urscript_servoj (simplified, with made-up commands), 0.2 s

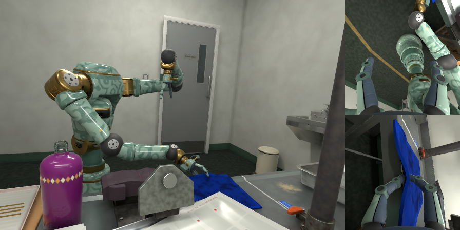R joints 39 -12 -51 54 -52 -58 99, 539 61 10, 93 -16 -32, 26 -31 91, 0, tips 0 0 96, 0 11 96. L joints 101 49 -61 123 -67 115 -10, 305 142 294, 0 0 -100, 0 -100 0, 83, tips 0 50 96, 0 -49 97. Torso joints 335. Camera 718 -652 357, -42 89 -16, 90 44 6
right: servoj([0.6873, -0.2091, -0.8943, 0.9499, -0.9018, -1.0075, 1.7294])
right: rq_move(254)
right: set_thumb([0.000, 0.000, 0.096])
right: set_index([0.000, 0.011, 0.096])
left: servoj([1.7647, 0.8485, -1.0646, 2.1429, -1.1763, 2.0104, -0.1705])
left: rq_move(0)
left: set_thumb([0.000, 0.050, 0.096])
left: set_index([0.000, -0.049, 0.097])
set_torso([0.335])

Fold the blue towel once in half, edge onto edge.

right: servoj([0.6936, -0.1949, -0.8943, 0.9836, -0.8745, -1.0188, 1.7005])
right: set_thumb([0.000, 0.018, 0.083])
right: set_index([0.000, -0.017, 0.078])
